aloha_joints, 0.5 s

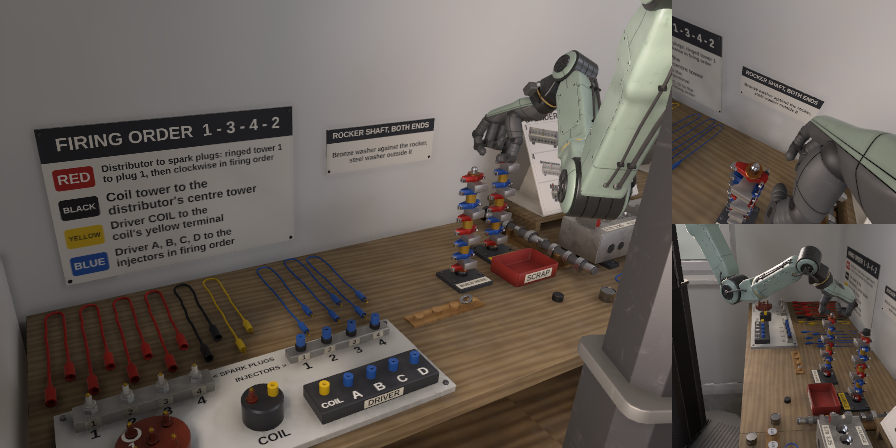R joints 15 26 95 34 -97 -22, 667 -9 1108, -11 25 -96, 91 41 0, 25, tips 22 26 129, 22 86 130, 8 53 89, -13 48 80. Torso joints 812. Base. Camera -559 438 1501, 91 -6 -41, -6 -100 2
[0.256, 0.455, 1.665, 0.585, -1.685, -0.388, 0.21, 0.022, 0.026, 0.129, 0.022, 0.086, 0.130, 0.008, 0.053, 0.089, -0.013, 0.048, 0.080, 0.812, 0.000, 0.000, 0.000]

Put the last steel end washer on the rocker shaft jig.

[0.268, 0.467, 1.652, 0.589, -1.690, -0.397, 0.22, 0.023, 0.026, 0.129, 0.022, 0.086, 0.130, 0.008, 0.053, 0.089, -0.013, 0.048, 0.080, 0.812, 0.000, 0.000, 0.000]
